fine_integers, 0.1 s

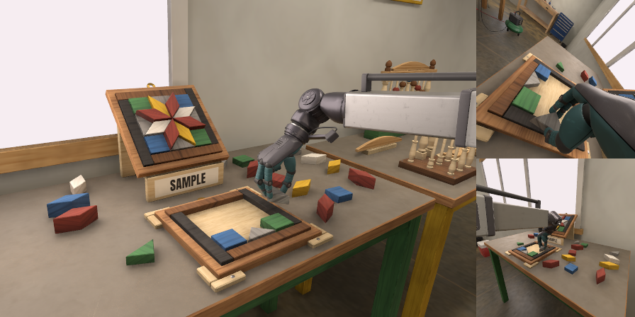R 674 310 914, -3 0 -100, -3 100 0, 26, tips 15 26 121, 24 67 123, 6 66 123, -8 29 64, -17 31 56. Base. Camera -7 728 1281, 85 -39 -34, -40 -91 5
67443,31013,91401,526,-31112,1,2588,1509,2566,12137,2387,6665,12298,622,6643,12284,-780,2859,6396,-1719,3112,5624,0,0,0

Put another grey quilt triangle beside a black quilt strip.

67582,33703,90961,2153,-31045,43,1101,1615,4021,11696,2224,5820,12122,620,5884,12056,-793,2861,6278,-1676,3125,5692,-13,7,1
